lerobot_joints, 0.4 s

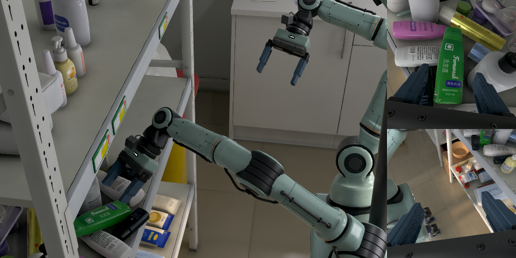R joints 5 -27 -6 97 25 91 95, 224 -221 290, 32 67 -67, 93 -34 11, 94. L joints -18 48 18 56 95 -82 92, 610 125 110, 52 58 -62, 76 -65 3, 72. Torso joints 335. Camera 201 1121 1112, 15 -78 -61, -98 -18 -2
{"right_j1.pos": 4.8, "right_j2.pos": -27.1, "right_j3.pos": -6.4, "right_j4.pos": 96.8, "right_j5.pos": 25.3, "right_j6.pos": 91.2, "right_j7.pos": 95.1, "right_grip.pos": 100, "left_j1.pos": -17.6, "left_j2.pos": 48.3, "left_j3.pos": 18.4, "left_j4.pos": 56.4, "left_j5.pos": 95.1, "left_j6.pos": -81.8, "left_j7.pos": 92.3, "left_grip.pos": 77, "t1.pos": 334.9}

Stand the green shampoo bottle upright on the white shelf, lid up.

{"right_j1.pos": 4.8, "right_j2.pos": -27.0, "right_j3.pos": -6.4, "right_j4.pos": 96.8, "right_j5.pos": 25.4, "right_j6.pos": 91.2, "right_j7.pos": 95.1, "right_grip.pos": 100, "left_j1.pos": -20.1, "left_j2.pos": 54.6, "left_j3.pos": 17.1, "left_j4.pos": 44.6, "left_j5.pos": 94.8, "left_j6.pos": -86.4, "left_j7.pos": 87.9, "left_grip.pos": 77, "t1.pos": 334.9}
